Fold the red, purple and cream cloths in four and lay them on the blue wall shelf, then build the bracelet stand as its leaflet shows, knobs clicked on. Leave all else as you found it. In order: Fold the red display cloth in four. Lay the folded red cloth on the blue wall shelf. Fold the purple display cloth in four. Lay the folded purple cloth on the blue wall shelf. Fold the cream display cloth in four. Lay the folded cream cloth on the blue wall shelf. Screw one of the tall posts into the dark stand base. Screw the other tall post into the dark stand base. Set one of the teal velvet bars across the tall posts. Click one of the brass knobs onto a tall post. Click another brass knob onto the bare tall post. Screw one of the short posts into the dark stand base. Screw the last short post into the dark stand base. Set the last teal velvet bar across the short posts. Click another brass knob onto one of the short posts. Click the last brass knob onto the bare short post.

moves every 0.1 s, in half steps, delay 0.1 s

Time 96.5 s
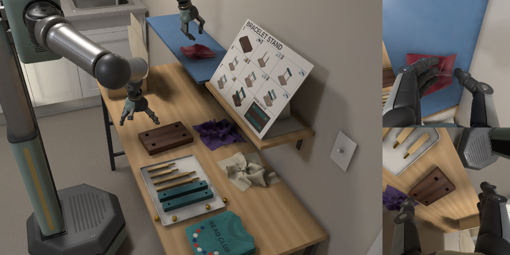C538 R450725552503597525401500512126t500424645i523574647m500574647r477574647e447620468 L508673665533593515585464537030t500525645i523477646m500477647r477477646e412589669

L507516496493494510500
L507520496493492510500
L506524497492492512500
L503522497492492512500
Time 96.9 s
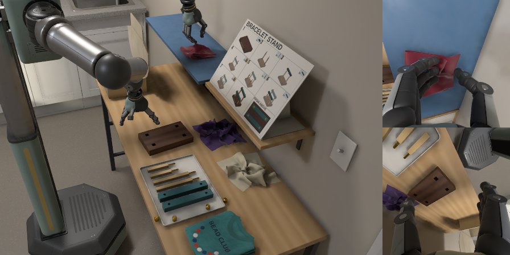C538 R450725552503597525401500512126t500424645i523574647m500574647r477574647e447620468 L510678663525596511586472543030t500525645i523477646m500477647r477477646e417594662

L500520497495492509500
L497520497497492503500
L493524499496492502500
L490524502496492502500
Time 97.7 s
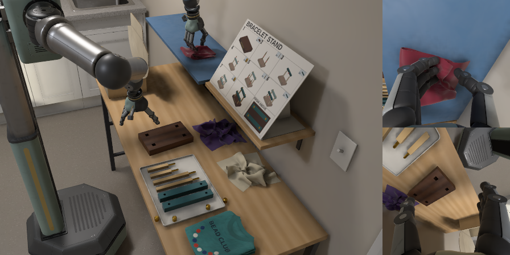C538 R450725552503597525401500512126t500424645i523574647m500574647r477574647e447620468 L511687663518598508582481554030t500525645i523477646m500477646r477477646e422607648

L490502502
hold
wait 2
Lt500496500i500502500m500503500r500503500
Lt500495500i500504500m500504500r500504500
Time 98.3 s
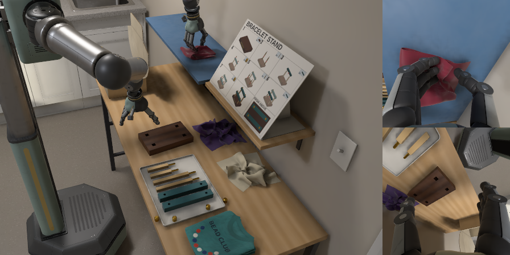C538 R450725552503597525401500512126t500424645i523574647m500574647r477574647e447620468 L511687662517598508582481554029t500525645i523477646m500478646r477477646e422608647

Lt500495500m500504500r500504500
Lt500495500i500504500m500504500r500504500
Lt500495500i500504500m500504500r500504500
Lt500495500m500504500r500504500
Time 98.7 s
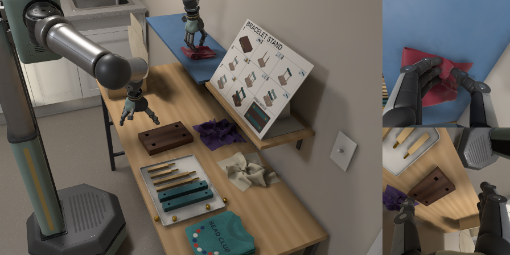C538 R450725552503597525401500512126t500424645i523574647m500574647r477574647e447620468 L511688662517598508582481554019t500519645i523482646m500483646r477482646e422608648

Lt500495500i500504500m500504500r500504500
Lt500495500m500504500r500504500
Lt500495500i500504500m500504500r500504500
Lt500495500m500504500r500505500
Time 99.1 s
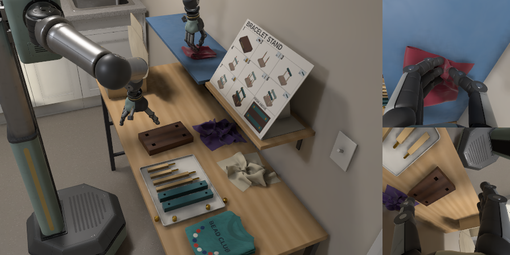C538 R450725552503597525401500512126t500424645i523574647m500574647r477574647e447620468 L511688662517598508582481554009t500514645i523486646m500487646r477486646e422608648

Lt500495500i500504501m500504500r500505500
Lt500495500i500504501m500504500r500505500
Lt500495500i500504500m500505500r500505500
Lt500494500i500506500m500505500r500505500
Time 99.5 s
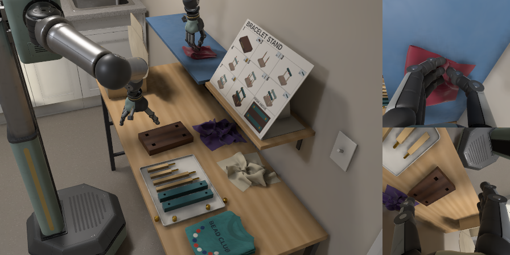C538 R450725552503597525401500512126t500424645i523574647m500574647r477574647e447620468 L511688662517598508582481554002t500509645i523490647m500490647r477492647e422608648

Lt500494500i500506500m500506500r500505500
Lt500498499i500505500m500503499r500505500
Li500506499r500505499
Lt500492497i500502499m500506498r500502499
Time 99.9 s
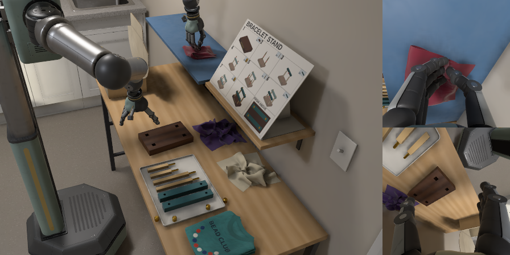C538 R450725552503597525401500512126t500424645i523574647m500574647r477574647e447620468 L511687662517598508582481554001t500509647i523496647m500490648r477496647e422608648

Lt500489495i500503498m500508497r500502498
Lt500486494i500503498m500509497r500503498
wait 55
L492498500
L492496500
L492490500
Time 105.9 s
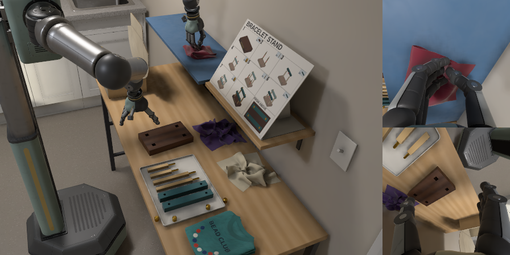C538 R450725552503597525401500512126t500424645i523574647m500574647r477574647e447620468 L511687662517598508582481554000t500508646i523498646m500490648r477498646e422608648

L492486500
L490480499
L489478498
L487478496
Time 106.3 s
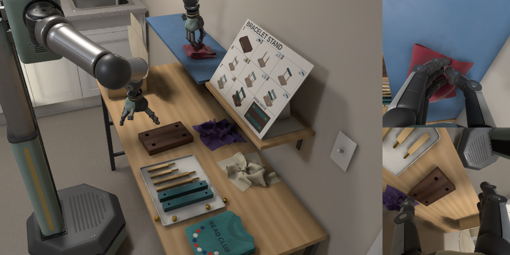C538 R450725552503597525401500512126t500424645i523574647m500574647r477574647e447620468 L511684662518598508582481554000t500507646i523498646m500489649r477499646e422606648

L484482496
L484484496
L483484495500500497500
L481484493501500496500
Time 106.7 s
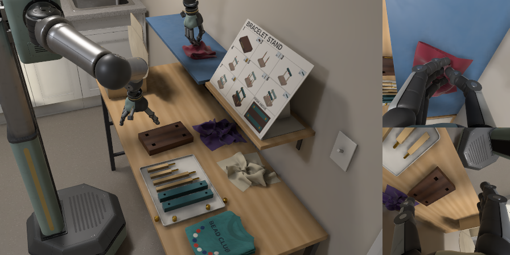C538 R450725552503597525401500512126t500424645i523574647m500574647r477574647e447620468 L509681661518598508582481554000t500507646i523498646m500489649r477499646e421601651

L481482493503500494500
L483486492501500496500
L486488492501500496500
L489492495
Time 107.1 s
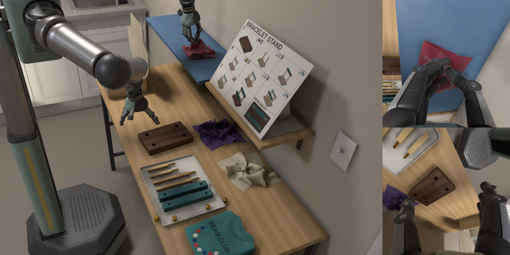C538 R450725552503597525401500512126t500424645i523574647m500574647r477574647e447620468 L507678659521597509581477554000t500507646i523498646m500489649r477499646e418596660

L491496497
hold
L494498500
hold
hold
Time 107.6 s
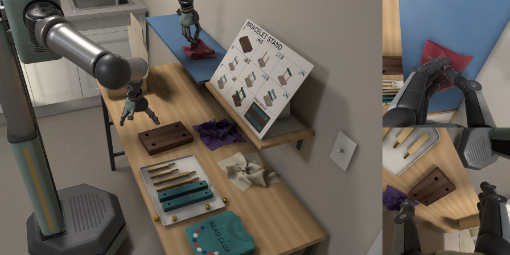C538 R450725552503597525401500512126t500424645i523574647m500574647r477574647e447620468 L506677658522597510581476554000t500507646i523498646m500489649r477499646e417594662

L496498502
L497498503t500497497i500494500m500503497r500494500
L499498501t500513499i500481501m500490498r500481501
L499496501t500524499i500475501m500482498r500475501
L497496503t500524500i500477501m500482500r500477501
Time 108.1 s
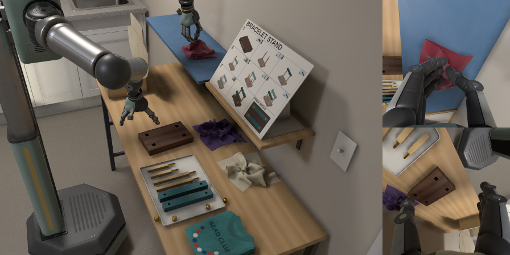C538 R450725552503597525401500512126t500424645i523574647m500574647r477574647e447620468 L506677658522597510581476554009t500511645i523488646m500485647r477488646e417595661

Lm500488500
L497498503
hold
L497498503
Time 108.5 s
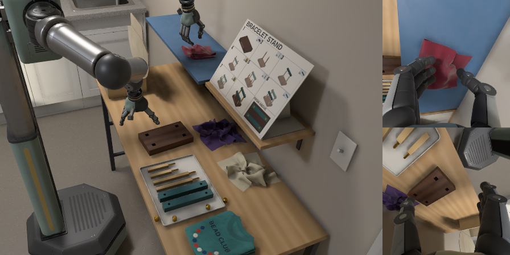C538 R450725552503597525401500512126t500424645i523574647m500574647r477574647e447620468 L507677659522597510581476554043t500531645i523470647m500470647r477470647e417595661

L497496503
hold
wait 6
L494498500
L490498499 B502500500
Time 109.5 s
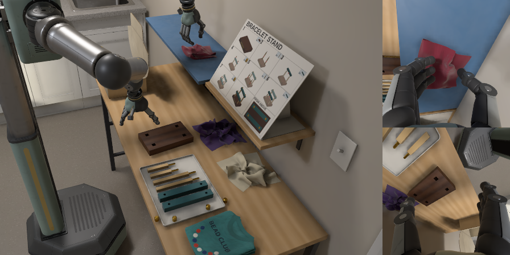C538 R450725552503597525401500512126t500424645i523574647m500574647r477574647e447620468 L507676659522597510581476554045t500532645i523470647m500470647r477470647e418595660

L484498496 B505500500
L480500495 B508500500
L480502495 B511501500
L477500492 B513501500
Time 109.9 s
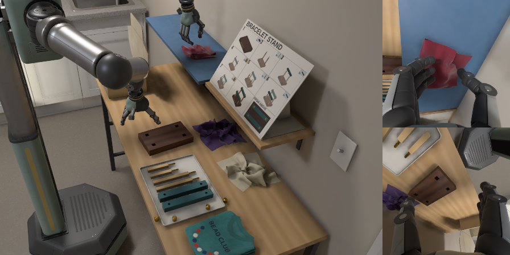C538 R452725553503597525401500512126t500424645i523574647m500574647r477574647e449620469 L506676659522597510581476554045t500532645i523470647m500470647r477470647e418594663

L473498491 B514501500
L469498490 B514500501
L466496487 B514500501
L467498485 B515500500
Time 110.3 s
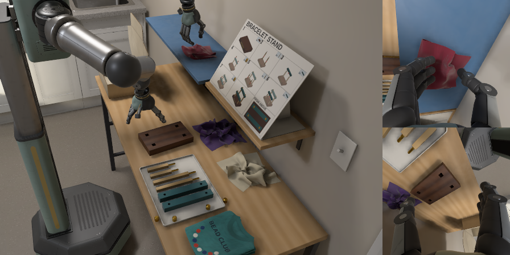C538 R458726556503597525401500512126t500424645i523574647m500574647r477574647e454620471 L507677659522597510581476554045t500532645i523470647m500470647r477470647e421592671

L471498487 B514501500
L474498492 B513501500
L476498494 B512500500
R496498502 L477498492 B510500500
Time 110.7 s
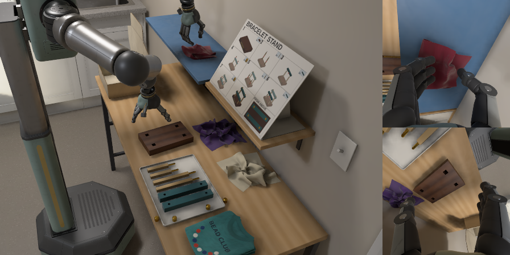C538 R463726558503597525401500512126t500424645i523574647m500574647r477574647e460620474 L507677659522597510581476554045t500532645i523470647m500470647r477470647e424590678

L481498493 B507500500
L486498495 B505501500
hold
L493498502
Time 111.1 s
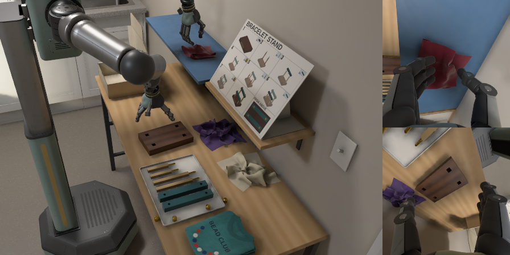C538 R466726560503597525401500512126t500424645i523574647m500574647r477574647e463620475 L507676659522597510581476554045t500532645i523470647m500470647r477470647e426590682

hold
hold
hold
hold
